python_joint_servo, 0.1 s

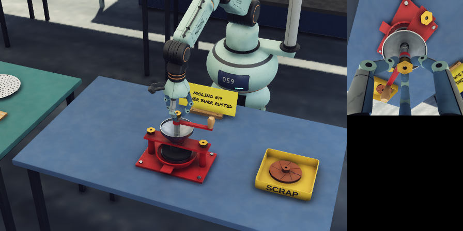R joints 6 45 64 0 66 170, 624 -68 1003, -1 0 -100, -100 -7 1, 27, tips 0 -22 145, 18 11 145, -20 11 146. Torso joints 308. Base. Camera 2041 475 2047, -77 -30 -57, -36 93 0
arm.servo_j([0.107, 0.788, 1.123, 0.008, 1.146, 2.963])
arm.gripper.move(0.027)
arm.move_thumb(0.000, -0.022, 0.145)
arm.move_index(0.018, 0.011, 0.145)
arm.move_middle(-0.020, 0.011, 0.146)
torso.move(0.308)
base.move(0.000, 0.000, 0.000)

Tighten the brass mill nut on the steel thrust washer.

arm.servo_j([0.106, 0.788, 1.121, 0.007, 1.148, 2.952])
arm.gripper.move(0.012)
arm.move_thumb(0.000, -0.016, 0.143)
arm.move_index(0.012, 0.007, 0.143)
arm.move_middle(-0.013, 0.005, 0.143)
